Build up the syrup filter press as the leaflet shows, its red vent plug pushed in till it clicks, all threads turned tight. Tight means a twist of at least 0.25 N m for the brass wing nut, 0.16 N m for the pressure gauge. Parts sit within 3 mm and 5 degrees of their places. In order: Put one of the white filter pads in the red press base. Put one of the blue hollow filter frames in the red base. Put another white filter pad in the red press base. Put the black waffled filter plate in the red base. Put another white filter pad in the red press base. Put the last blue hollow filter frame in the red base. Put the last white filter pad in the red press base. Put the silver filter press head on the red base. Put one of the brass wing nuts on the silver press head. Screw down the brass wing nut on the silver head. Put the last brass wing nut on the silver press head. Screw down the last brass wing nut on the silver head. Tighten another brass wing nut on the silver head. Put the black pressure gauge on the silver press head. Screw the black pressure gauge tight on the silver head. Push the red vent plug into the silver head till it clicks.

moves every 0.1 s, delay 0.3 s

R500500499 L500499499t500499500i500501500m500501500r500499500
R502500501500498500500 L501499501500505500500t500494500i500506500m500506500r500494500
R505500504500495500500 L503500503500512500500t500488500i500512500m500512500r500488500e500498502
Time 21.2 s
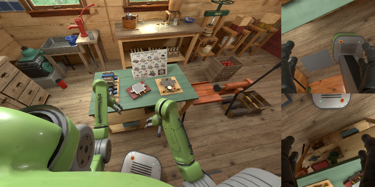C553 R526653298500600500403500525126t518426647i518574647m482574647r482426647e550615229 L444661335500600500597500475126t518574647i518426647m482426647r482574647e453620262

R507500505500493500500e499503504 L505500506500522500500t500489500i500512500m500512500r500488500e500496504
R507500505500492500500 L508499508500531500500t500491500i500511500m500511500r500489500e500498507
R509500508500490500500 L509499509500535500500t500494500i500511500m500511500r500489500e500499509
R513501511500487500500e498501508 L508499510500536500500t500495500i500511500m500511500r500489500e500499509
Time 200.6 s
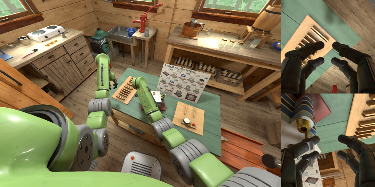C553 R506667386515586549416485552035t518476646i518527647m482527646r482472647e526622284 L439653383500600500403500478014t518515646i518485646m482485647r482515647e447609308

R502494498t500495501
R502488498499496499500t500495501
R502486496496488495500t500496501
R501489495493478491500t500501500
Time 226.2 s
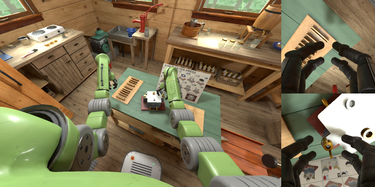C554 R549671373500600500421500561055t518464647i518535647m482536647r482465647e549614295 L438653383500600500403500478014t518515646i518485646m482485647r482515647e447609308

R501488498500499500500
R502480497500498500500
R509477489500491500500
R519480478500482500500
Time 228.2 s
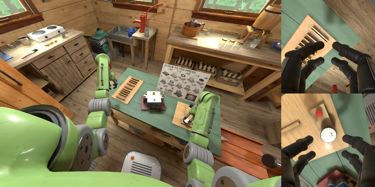C553 R595679324499600500428499431056t518464647i518536646m482536647r482464647e561628256 L438653383500600500403500478014t518515646i518485646m482485647r482515647e447609309

hold
R500499499500500499500
hold
R499500500500499500500t500504500i500496500m500496500r500504500
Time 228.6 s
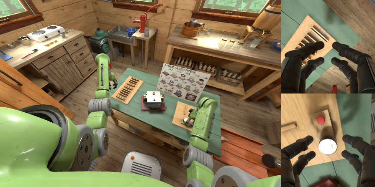C553 R597685321499600501437500422056t518464647i518536646m482536647r482464647e561630253 L438653383500600500403500478014t518515646i518485646m482485647r482515647e447609309

R497503501500495500500t500505499i500493499m500493499r500508499
R496506503500491500500t500501500i500499500m500499500r500501500
R495510505500488499500t500503500i500496500m500495499r500505499
R494513505500488499500t500500501i500501500m500500501r500499500
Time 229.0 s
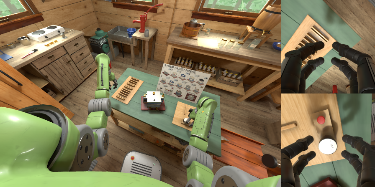C553 R596685322500600500439500421053t518466647i518534646m482535647r482466647e561631253 L438653383500600500403500478014t518515646i518485646m482485647r482515647e447609309

R496513502500493500500
R499511499i500501500m500501500
R500507499
R500504499
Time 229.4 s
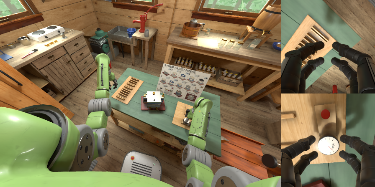C553 R594690324501600500453500412047t518468647i518531646m482531647r482470646e560631254 L438653383500600500403500478014t518515646i518485646m482485647r482515647e447609309

R500502499
hold
hold
Rt500502499m500499500r500501500
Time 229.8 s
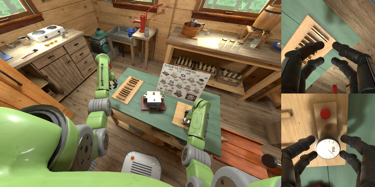C553 R594694324500600500453500412048t518468647i518532646m482532646r482469646e560632254 L438653383500600500403500478014t518515646i518485646m482485647r482515647e447609309

Rt500506499i500496500m500495500r500505500
hold
Rt500504500i500496500m500495500
Rt500504500i500496500m500495500r500504500
Rt500504500i500496500m500496500r500504500
Rt500504500i500496500m500496500r500504500
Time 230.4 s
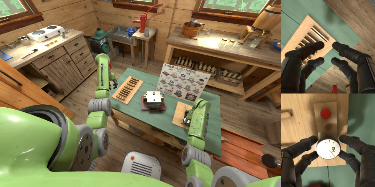C553 R594694324500600500453500412040t518473646i518529646m482528646r482473646e560632254 L438653383500600500403500478014t518515646i518485646m482485647r482515647e447609309

Rt500499500i500496500m500501500r500504500
Rt501500500i500499500m500499500r500501500
Rt500508498i500488497m500487497r500512497
Rt500517494i500477492m500476491r500523491
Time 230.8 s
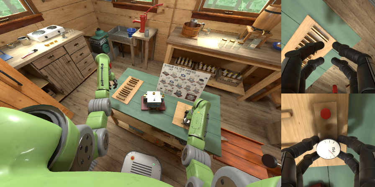C553 R594694324500600500453500412034t518476646i518526646m482525647r482476646e560632254 L438653383500600500403500478014t518515646i518485646m482485647r482515647e447609309

Rt500517494i500476491m500475490r500524490
Rt500513495i500481493m500481493r500520492
Rr500519493
hold
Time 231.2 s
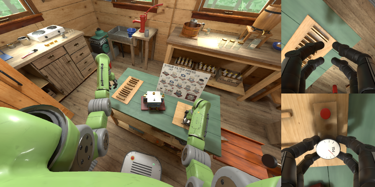C553 R594694324500600500453500412029t519478646i518523646m482522646r482478646e560632254 L438653383500600500403500478014t518515646i518485646m482485647r482515647e447609309

Rt499512496
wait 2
R500495499
R500489499500499500500
R499479500500496500500
R498469501500492500500t499513496i500480493m500481493r500520493
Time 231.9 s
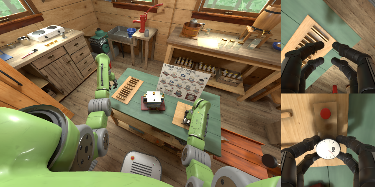C553 R594694324500600500453500412029t519478646i518523646m482522646r482479646e560632254 L438653383500600500403500478014t518515646i518485646m482485647r482515647e447609309

R495459503500483500500t499515494i500477491m500478491r500523491
R491452506499473500500t499517494i500474490m500475490r500525490
R489450507499467500500t500519493i500473489m500473489r500527489
R487451508499465500500
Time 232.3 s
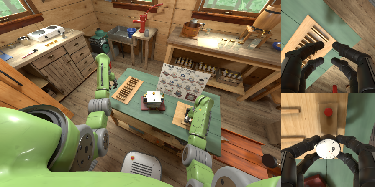C553 R594683324500600500462500408029t519478646i518523646m482522646r482479646e560630254 L438653383500600500403500478014t518515646i518485646m482485647r482515647e447609309

R476463509499465501500
R463479510499465501500t499518493i500473488r500527488
R454491510500465500500
R449497510500465500500e486491502 Le500501501
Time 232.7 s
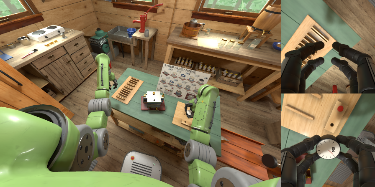C553 R588662328501600500509500400028t519479646i518523646m482521646r482479646e560620258 L438653383500600500403500478014t518515646i518485646m482485647r482515647e447609309

R449499514500465501500
R453499519500466501500
R460499529500466501500
R467499538500465501500
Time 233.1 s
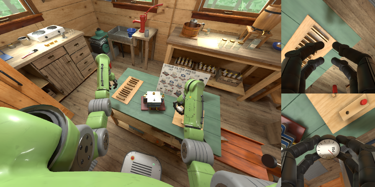C553 R568660333501600500559499419028t519479646i518523646m482521646r482479646e555615259 L438654383500600500403500478014t518515646i518485646m482485647r482515647e447610309

R470499544501465501500
R470499545501466501500
R470498544501465501500
R471498544502465501500
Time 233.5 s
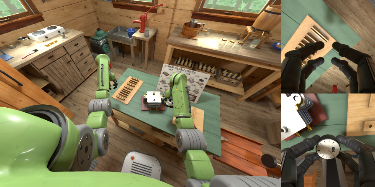C553 R551660347501600499592498460028t519479646i518523646m482521646r482479646e550611270 L438654383500600500403500478014t518515646i518485646m482485647r482515647e447610309

R472499544502466501500
R472500543502466501500
R477503534502471501500
R485508521502478501500e492491523 Le500498502
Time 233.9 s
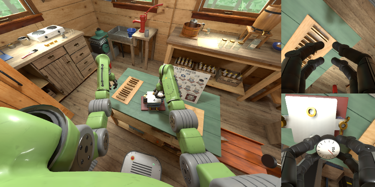C554 R538660367501600498599499512028t519479646i518523646m482521646r482479646e544602288 L438654383500600500403500478014t518515646i518485646m482485647r482515647e447610308

R493508510502487501500e497501511 Le500497502
Re500502503
hold
hold
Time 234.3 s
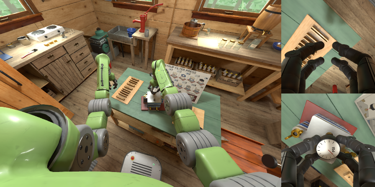C554 R528662379501600498587500549028t519479646i518523646m482521646r482479646e539591303 L438653383500600500403500477014t518515646i518485646m482485647r482515647e447609307

hold
hold
hold
R502501498
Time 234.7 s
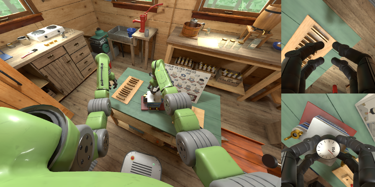C553 R528662381500600500586500551028t519479646i518523646m482521646r482479646e539592304 L438652383500600500403500478014t518515646i518485646m482485647r482515647e447608308

R503502498500500501500
R503502498
R502502498
R501503498i501473488m501474489r501527488
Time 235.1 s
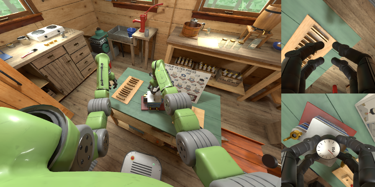C554 R529663380500600500586500551028t519479646i518523646m482521646r482479646e539592304 L438652383500600500403500478014t518515646i518485646m482485647r482515647e447608308

R501502498i501473488m501474489r501527488
R501499498i501473489m501474490r501527489
Ri501473489m501474490r501527489
Ri501473488m501474489r501527488
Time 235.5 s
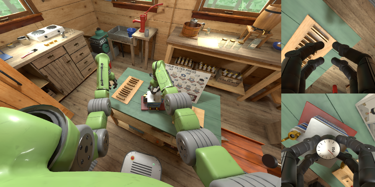C553 R529664381500600500586500551028t519479646i518523646m482521646r482479646e539592304 L438652383500600500403500478014t518515646i518485646m482485647r482515647e447608308

Ri501473488m501474489r501527488
Ri501473488m501474489r501527488
Ri501473488m501474489r501527488
R501498498500502500500i501473488m501474489r501527488
R501498498500513500500i501473488m501474489r501527488
R501498498501527500500i501473488m501474489r501527488
R500499498501540500500i501473488m501474489r501527488
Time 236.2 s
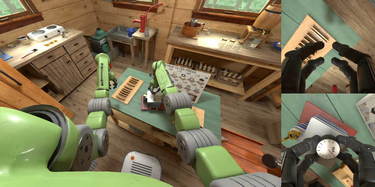C553 R529664381500600500586500551028t519479646i518523646m482521646r482479646e539592304 L438652383500600500403500478014t518515646i518485646m482485647r482515647e447608308

R500499498500549500500i501473488m501474489r501527488
R501498498500552500500i502473488m502474489r502527488
R501499498500552500500i502473488m502474489r502527488
R501500498500552500500i502473488m502474489r502527488
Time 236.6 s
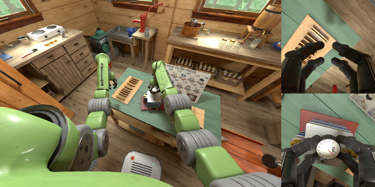C554 R529664380500600500599500515028t519479646i518523646m482521646r482479646e539594303 L438652383500600500403500478014t518515646i518485646m482485647r482515647e447608308

R501498498500553500500i502473488m502474489r502527488
R501498498500553500500i502473488m502474489r502527488
R501499498500552500500i502473488m502474489r502527488
R501499498500553500500i502473488m502474489r502526488
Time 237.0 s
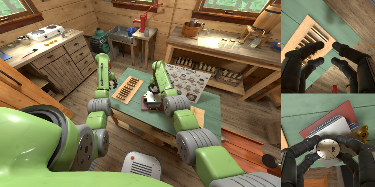C554 R529664381500600500580500441028t519479646i518523646m482521646r482479646e539597303 L438652383500600500403500478014t518515646i518485646m482485647r482515647e447608308

R501498498500553500500i502473488m502474489r502526488
R501498498500552500500i502473488m502474489r502527488
R501499498500552500500i502473488m502474489r502526488
R501499497500553500500i502473488m502474489r502526489
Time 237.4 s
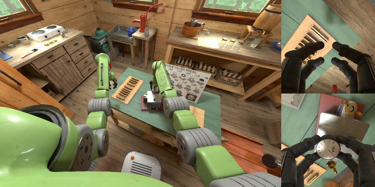C554 R529664380499600500513500401028t519479646i518523646m482521646r482479646e539599303 L438652383500600500403500478014t518515646i518485646m482485647r482515647e447608308

R500498498500553500500i502473488m502474489r502526489
R500499498499553500500i502473488m502474489r502526489
R501499498500553500500i502473488m502474489r502526488
R502499498500552500500t498519492i502473488m502474489r502526488
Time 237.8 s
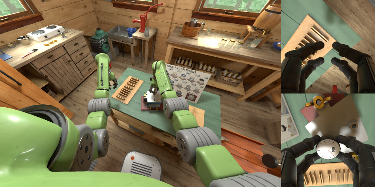C554 R529664381500600500438500421028t519479646i518523646m482521646r482479646e539601303 L438652383500600500403500478014t518515646i518485646m482485647r482515647e447608308

R501499497500552500500i502473488m502474489r502526489
R501498498500553500500i502473488m502474489r502526489
R501499498500553500500i502473488m502474489r502526489
R501498498500553500500i502473488m502474489r502526489
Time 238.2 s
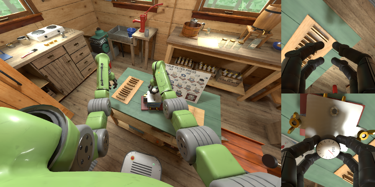C554 R529664381500600500401500490028t519479646i518523646m482521646r482479646e539602303 L438652383500600500403500478014t518515646i518485646m482485647r482515647e447608308

R500499497500553500500i502473488m502474489r502526489
R500498498500552500500i502473488m502474489r502526489
R501498498500552500500i502473488m502474489r502526489
R501498498501546500500i502473488m502474489r502526489
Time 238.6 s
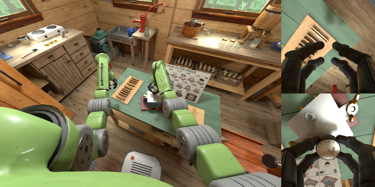C554 R529664381500600500423500564028t519478646i518523646m482521646r482479646e539602304 L438652383500600500403500478014t518515646i518485646m482485647r482515647e447608308

R501499498501537500500i502473488m502474489r502526489
R501499497500522500500i502473488m502474489r502526489
Ri502473488m502474489r502526489
R501499498i502473488m502474489r502526489
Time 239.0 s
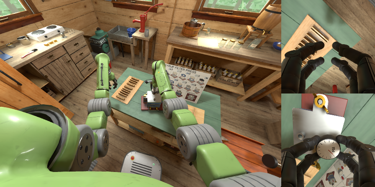C554 R529664381500600500489500599028t519478646i518523646m482521646r482479646e539603303 L438652383500600500403500478014t518515646i518485646m482485647r482515647e447608308

Ri502473488m502474489r502526489
Rt499515494i502478491m502479492r502521492
Rt500506499i501491498m501492498r501508498
Rt500499500i500501500m500501500r500499500
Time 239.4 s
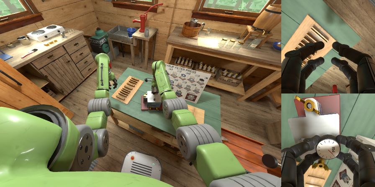C554 R529664381500600500508500600028t519478646i518523646m482521646r482479646e539603303 L438652383500600500403500478014t518515646i518485646m482485647r482515647e447608308

Rt500499500i500501500m500501500
Rt500499500i500502500m500502500r500499500
Rt500498500i500502500m500502500r500499500
Rt499497500i500503500m500503500r500497500
Rt499497499
R501499498500501500500t500499499i500501499r500498499
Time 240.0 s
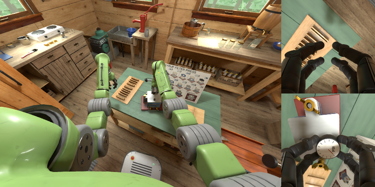C554 R529664381500600500508500600033t519476646i518525646m482524646r482477646e539603304 L438652383500600500403500478014t518515646i518485646m482485647r482515647e447608308

hold
R501499498500499500500t500499501i500501500m500502500r500498500
R501499498500487501500i500501501
R501499497500473501500m500502500r500498501
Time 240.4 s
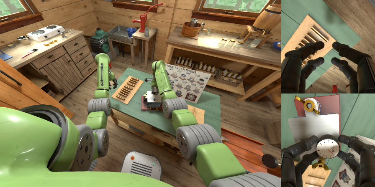C554 R529664381500600500508500600039t519473646i518528646m482526646r482474646e539603304 L438652383500600500403500478014t518515646i518485646m482485647r482515647e447608308

R501499497501462500500t500499500
R501499498501454500500
R501498498500450500500
R501499497500449500500
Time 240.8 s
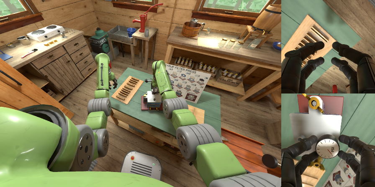C554 R529664381499600500488500599041t519472646i518529646m482528646r482472646e539602304 L438652383500600500403500478014t518515646i518485646m482485647r482515647e447608308

R500500498500449500500
R501499498500449500500
R501498498500449500500
R501499498500449500500
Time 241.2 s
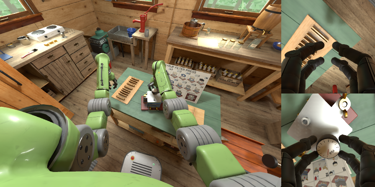C554 R529664381500600500425500566041t519471646i518529646m482529646r482471646e539603303 L438652383500600500403500478014t518515646i518485646m482485647r482515647e447608308

R501499498500450500500
R501498498501450500500
R501499497500449500500
R501499497500449500500
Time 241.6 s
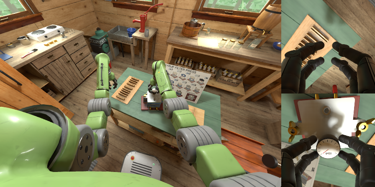C554 R529664381500600500400500495041t519471646i518529646m482529646r482471646e539601304 L438652383500600500403500478014t518515646i518485646m482485647r482515647e447608308

R500498498500449500500
R501499498500449500500
R501499498501449501500
R501499498501449501500
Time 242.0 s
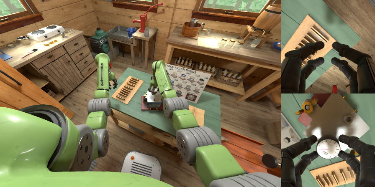C554 R529664381500600500432500427041t519471646i518529646m482529646r482471646e539600304 L438652383500600500403500478014t518515646i518485646m482485647r482515647e447608308

R501499498500449500500
R501499498500449500500
R501499498500449500500
R501500497501450500500
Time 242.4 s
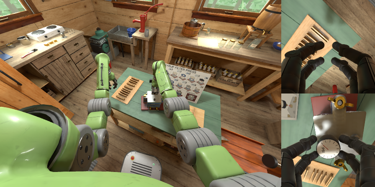C554 R529664381499600500502500400041t519471646i518529646m482529646r482471646e540599303 L438652383500600500403500478014t518515646i518485646m482485647r482515647e447608308

R500498498501450500500
R501499497500450500500
R501498498500456500500
R501499498500464500500
